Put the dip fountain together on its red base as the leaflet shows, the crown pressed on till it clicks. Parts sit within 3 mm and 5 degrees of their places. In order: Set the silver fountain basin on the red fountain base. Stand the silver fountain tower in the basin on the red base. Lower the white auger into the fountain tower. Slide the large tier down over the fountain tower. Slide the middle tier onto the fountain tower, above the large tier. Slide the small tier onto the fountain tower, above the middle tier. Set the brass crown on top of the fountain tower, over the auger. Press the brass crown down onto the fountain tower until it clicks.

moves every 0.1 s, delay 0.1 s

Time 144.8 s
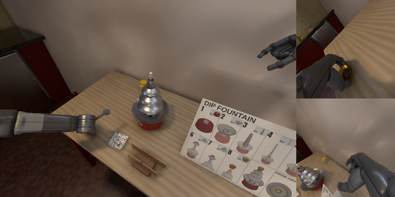C544 R596551356434575510516500599040t515508624i515584625m506544574r490540566l479539560e627568268 L422657350500600500572500431034t515477624i525428625m506429625r490459557l479459552e385565297 E511545

L501472499500501500500
L508461502500502500500
L516456505500503500500r499499499
L524453508500504500500
L529453509500505500500
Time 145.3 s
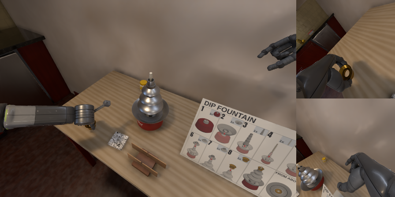C544 R596551356434575510516500599040t515508624i515584625m506544574r490540566l479539560e627568268 L427639353500600500569500428034t515477624i525428625m506429625r490458556l478459551e383559296 E511545

L532454509500506500500
L533456509499506500500
L534456510500506500500e516485519
L534456510500506500500e519484520
L535456509500506500500e520483520
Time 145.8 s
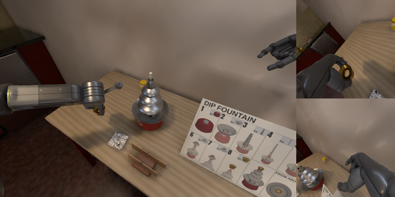C544 R596551355434575510516500599040t515508624i515584625m506544574r490540566l479539560e627568268 L443618358500600500562500422034t515477624i525428625m506429625r490458556l478459551e388554303 E511545

L535458509500505500500e522484521
Re500501500 L536459509500506500500e524483519
L537458509500506499500
L537459508500506499500
L537459508500506500500
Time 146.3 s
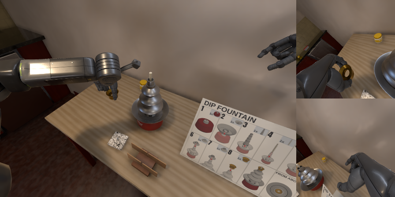C544 R596551355434575510516500599040t515508624i515584625m506544574r490540566l479539560e627567268 L463594364500600500553500415034t515477624i525428625m506429625r490458556l478459551e402542315 E511545

L537460508500506500500
L538460508500505500500
L539462508501505500500
L539462507501506500500
L540464507500506499500
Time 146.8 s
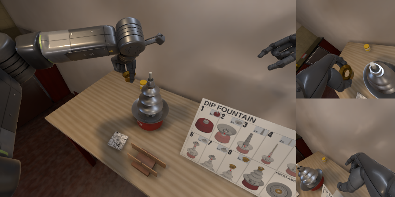C544 R596551355434575510516500599040t515508624i515584625m506544574r490540566l479539560e627567268 L482576368500600500545500411034t515477624i525428625m506429625r490458556l478459551e416535321 E511545

L541467506500506499500
L538477505500505500500
L531488504501504500500
L518505502
L507517501501502499500
